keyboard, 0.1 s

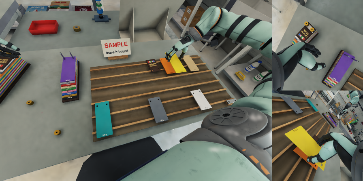R 235 344 406, 1 100 -1, -97 1 -25, 53, tips 15 5 105, 17 71 105, 3 71 106. L -420 277 302, 72 69 9, 69 -72 -7, 30, tips 13 -18 104, 20 -60 106, 5 -61 105. Base. Head -26 49. Camera 425, 8 86 50, 100 -9 0

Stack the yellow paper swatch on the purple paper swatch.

R> a23 r1 s3 x14
